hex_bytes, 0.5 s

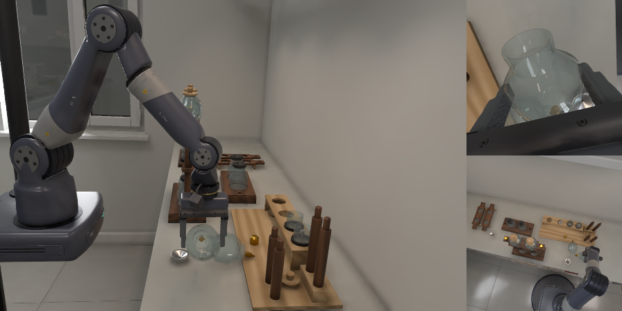R -50 451 783, 1 100 -5, -99 0 -15, 84. Base. Camera 1399, 2 28 96, 100 -5 0

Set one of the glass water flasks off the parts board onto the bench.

A0F7BCB4C8188B05E952D800800800
